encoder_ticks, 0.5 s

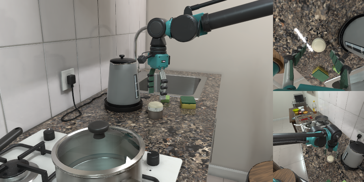R joints -44 13 105 0 90 -46, 626 366 104, 0 1 -100, 100 0 0, 86. Camera -141 791 378, 88 -38 -29, -40 -92 1
1545,2194,3246,2051,3070,1523,86

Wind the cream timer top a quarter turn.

1545,2202,3273,2051,3070,1525,86
